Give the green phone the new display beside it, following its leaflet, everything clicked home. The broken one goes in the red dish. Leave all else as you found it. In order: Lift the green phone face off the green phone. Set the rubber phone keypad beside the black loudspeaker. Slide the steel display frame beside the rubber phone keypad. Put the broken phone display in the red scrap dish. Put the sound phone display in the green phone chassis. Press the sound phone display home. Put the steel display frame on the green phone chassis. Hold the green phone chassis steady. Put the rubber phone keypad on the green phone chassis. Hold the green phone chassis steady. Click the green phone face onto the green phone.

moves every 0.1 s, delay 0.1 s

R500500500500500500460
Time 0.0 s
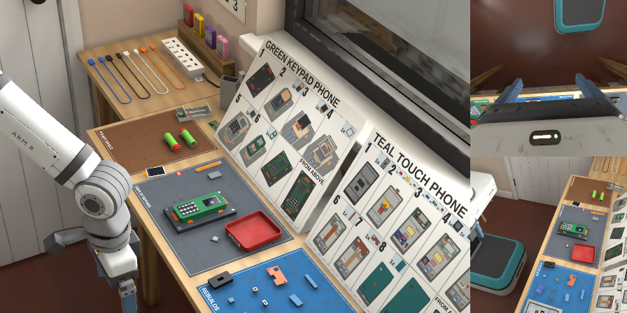C537 R453736462501600500452501588110e378625485

R501501505500500500460
R503502513500500501460
R506504526500500501460
R509506539500500500466
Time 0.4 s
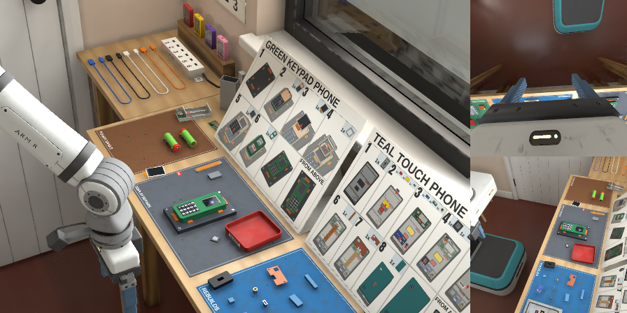C537 R454736466500600500452500588090e379626485

R510508548
R511509553
R512510554
R512510555
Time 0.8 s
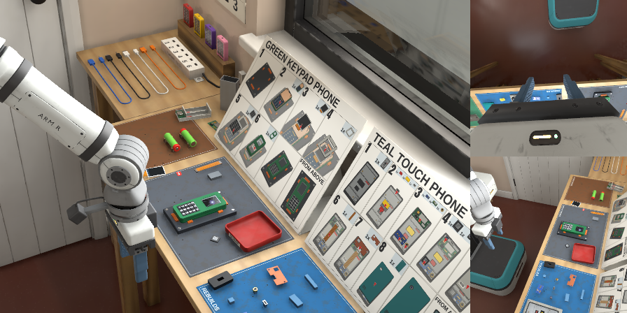C537 R458740486500600499452501588060e382626491

R512510555
R512511555
R512512554
R513511554
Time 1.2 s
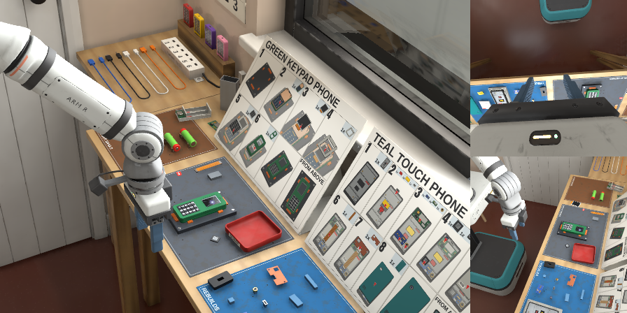C537 R462745510500600499452501588060e388629499

R513512554
R512513555
R512513555
R512514554
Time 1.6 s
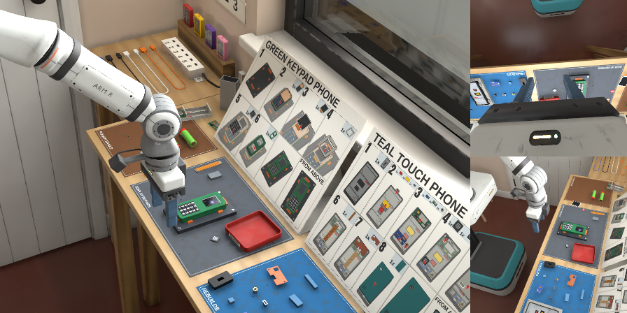C537 R467750533500600499452501588060e396634509

R513515553
R513517553
R512518551
R511519548
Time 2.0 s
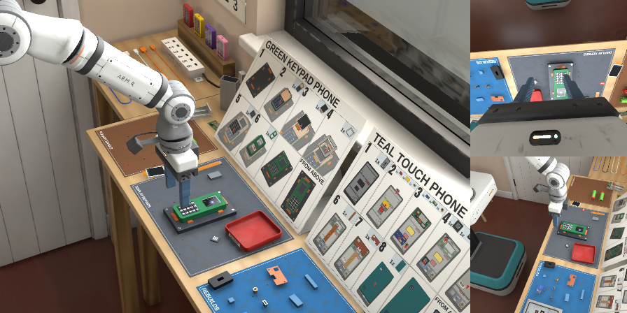C537 R472756556500600500452500588060e403642521

R508517539
R506514527
R504508514
R502503505
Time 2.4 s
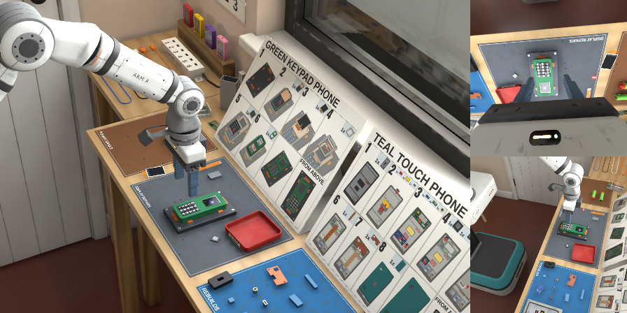C537 R475763570500600500452500588060e409650531

hold
R499499500500500500500
hold
R500500500
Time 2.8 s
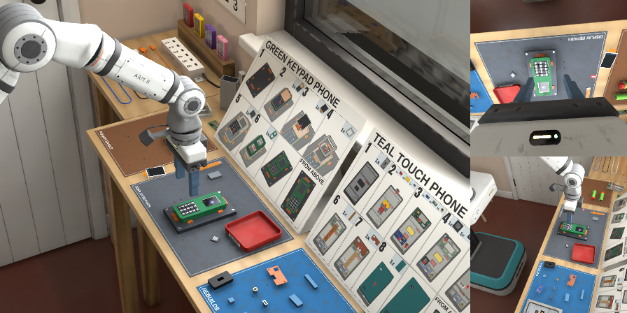C537 R475763571500600500452500588060e409651531

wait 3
R504502499
R508506498
R514514496500501500500
R517521496
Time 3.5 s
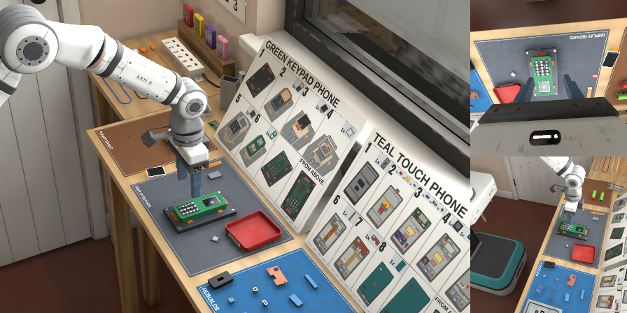C537 R476765570500600500452500588060e411653532

R513524497500501500500
R508523498
R503517499
R501511499500500499495
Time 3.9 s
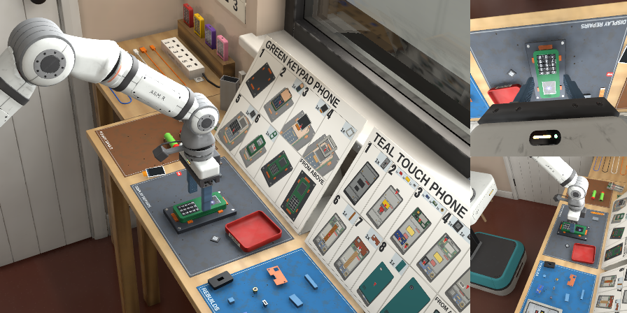C537 R482774569500600500453500588060e417660533

R500507500
R499504500500500500500
hold
hold
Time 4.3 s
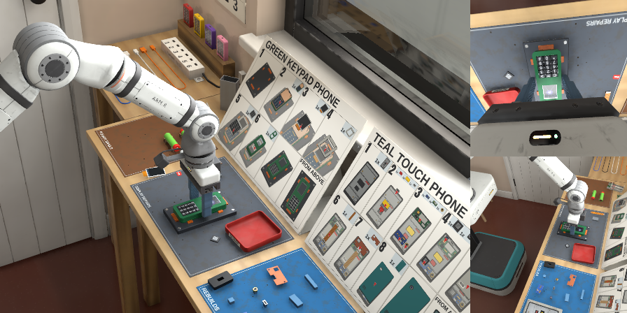C537 R482778569500600500453500588055e418661534

R500499500500500500485
hold
hold
hold
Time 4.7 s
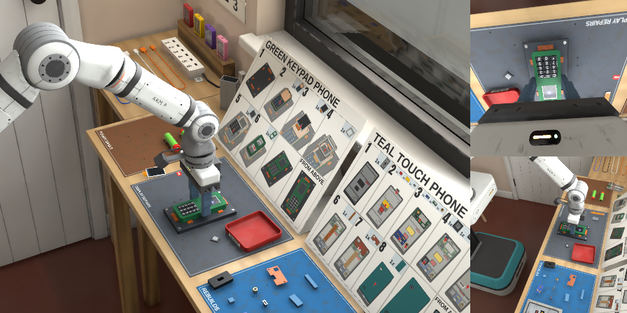C537 R482778569500600500453500588049e418662534

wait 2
R500496499
R500492500
R496487506
R491487514
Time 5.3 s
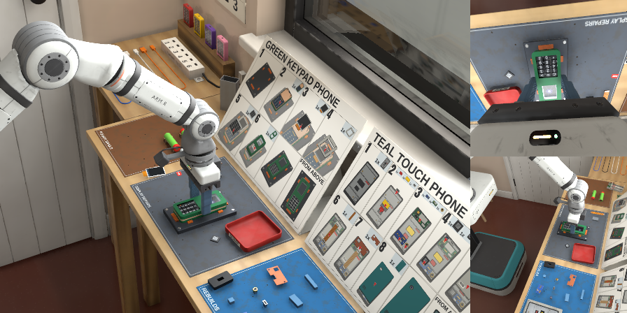C537 R482776569500600500453500588049e418661533

R483492528
R476497539
R473506543
R475514539
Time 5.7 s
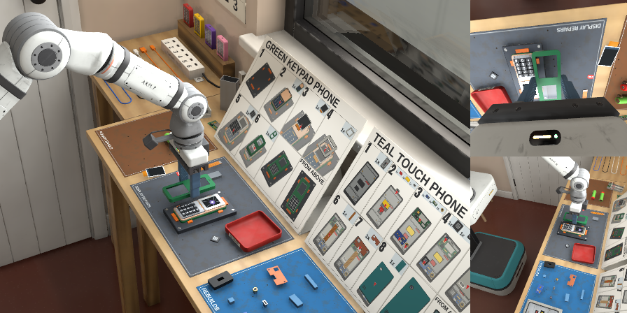C537 R474773582500600500453500588049e413659538

R484520526
R493521512
R498516503
R499509500
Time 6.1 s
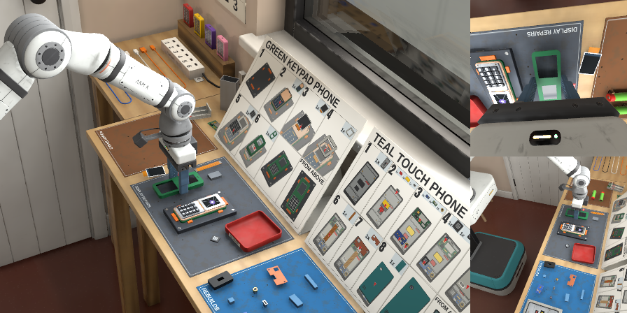C537 R468781591500600500453500588049e411663546

hold
hold
hold
R500501499500500500510
R500501499500500500509
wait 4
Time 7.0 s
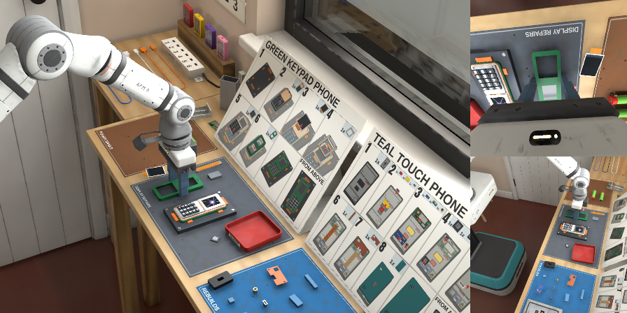C537 R468782591500600500453500588049e412664546

hold
R500499500
R500494500
R500486500
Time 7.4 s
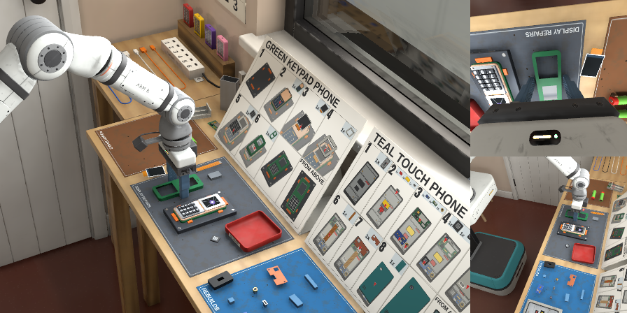C537 R468783591500600500453500588058e412664546

R502480489500500500490
R507477470
R510482454
R511491447
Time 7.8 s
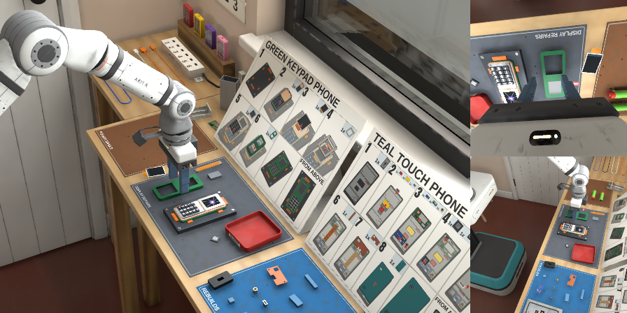C537 R469775586500600500453500588048e411659542

R509498453
R507500466
R504500480
hold
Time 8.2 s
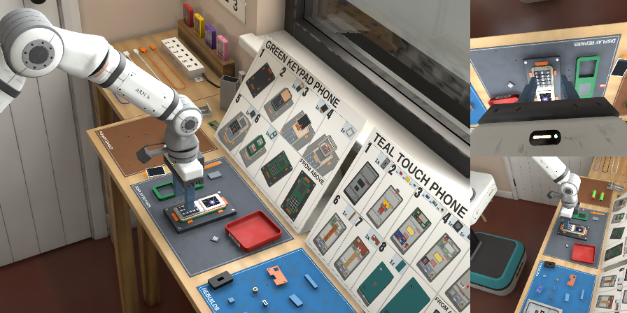C537 R473773567500600500453500588048e412654532

hold
hold
R500500500
hold
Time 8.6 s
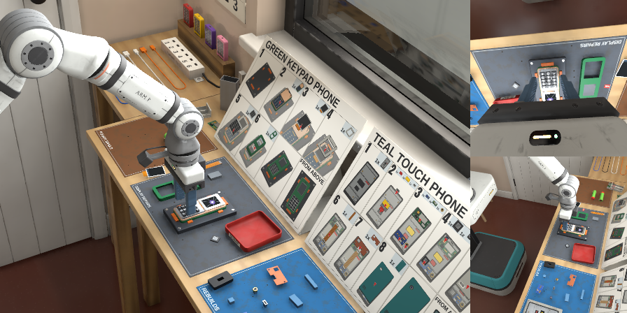C537 R474773565500600500453500588048e412654531

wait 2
R500506500
R500512500500500500497
R499511500
R499506500
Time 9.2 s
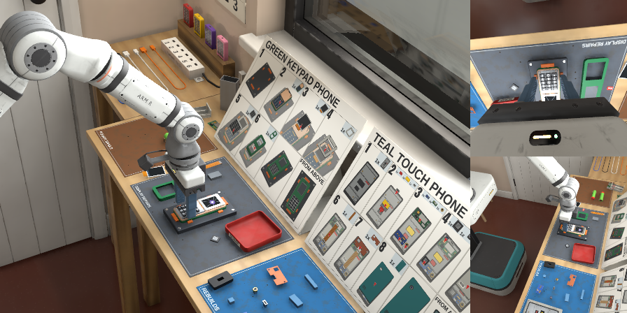C537 R474776565500600500453500588048e414655531

hold
hold
R500500500500500500488
hold
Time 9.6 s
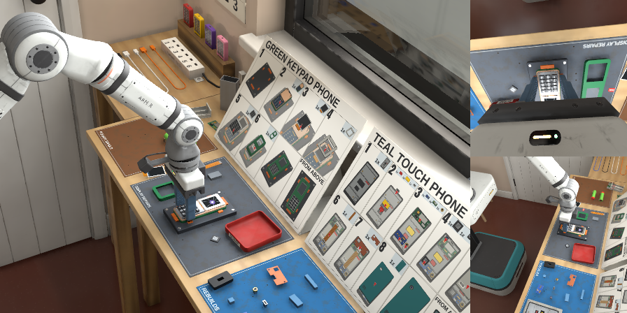C537 R474777565500600500453500588040e414656532

hold
hold
R500500500500500500493
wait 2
R500496500
R500492498
R501490492
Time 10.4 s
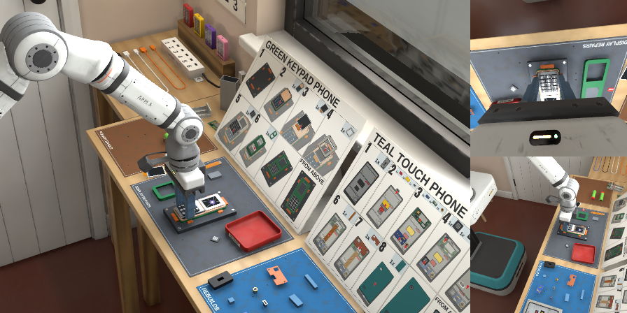C537 R474776565500600500453500588039e414655531

R502491483
R505493469
R507497457
R506507453
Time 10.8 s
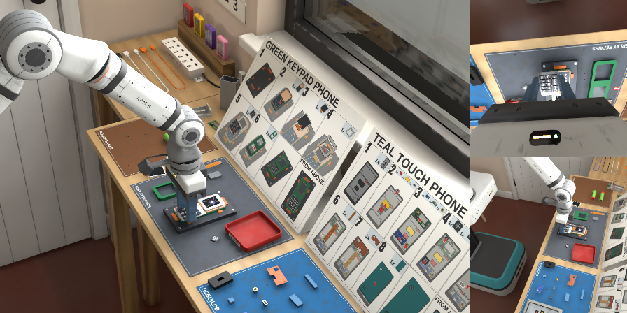C537 R476773556500600500453500588039e413652527

R506515458
R504520473
R502520488
R500515497
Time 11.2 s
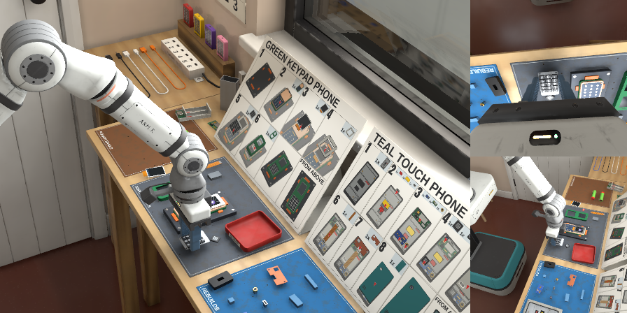C537 R478780541500600500453500588039e417653519

R499508500
hold
hold
hold
